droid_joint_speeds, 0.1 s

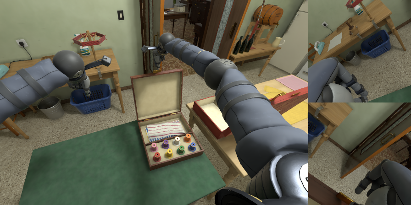R joints 86 34 -83 37 -112 51 -161, 787 -413 1209, 8 -8 -99, 98 -19 9, 7, tips 15 31 125, 16 62 126, 6 43 74, -10 41 66, -21 39 60. L joints 88 12 -81 80 47 -83 70, 654 -10 1257, 9 1 -100, -100 -5 -9, 0, tips 14 -39 124, 19 -49 125, 6 -44 68, -10 -41 61, -21 -40 55. Torso joints 908. Base. Head -28 43. Camera 124 -39 1625, 65 -34 -68, -47 -88 0

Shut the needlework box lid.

[0.01, -0.16, 0.02, -0.29, 0.06, -0.02, -0.18, 0.93, 0.000, 0.000, 0.000, 0.000, 0.000, 0.000, 0.000, 0.000, 0.000, 0.000, 0.000, 0.000, 0.000, 0.000, 0.000, 0.00, 0.00, 0.00, 0.01, 0.00, -0.01, 0.00, 1.00, 0.000, 0.000, 0.000, 0.000, 0.000, 0.000, 0.000, 0.000, 0.000, 0.000, 0.000, 0.000, 0.000, 0.000, 0.000, 0.000, 0.000, 0.000, 0.00, 0.00, 0.00]
